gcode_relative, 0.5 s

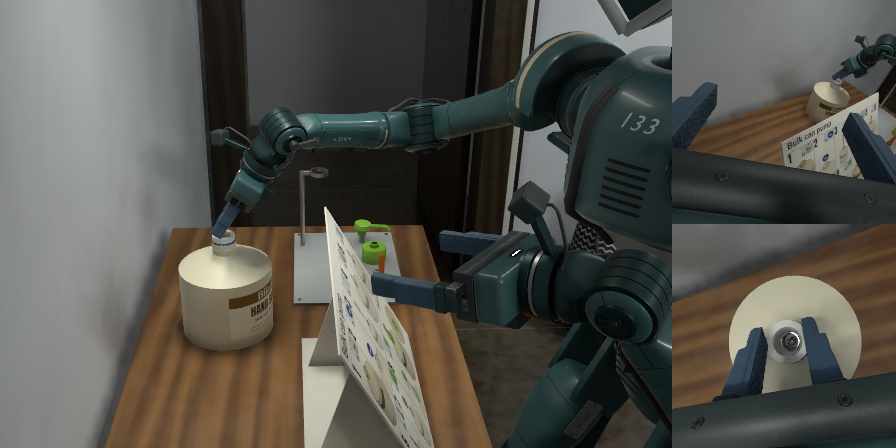R 576 -410 203, 50 -17 -85, -32 -95 0, 31. L 440 195 437, 60 -78 -19, -80 -60 -2, 110. Base. Camera 694 850 821, -22 -87 -44, -97 24 1

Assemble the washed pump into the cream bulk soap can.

T1 G91 G1 X-62.7 Y-20.8 Z20.2 A0.4 B0.2 C-1.3 S31.4
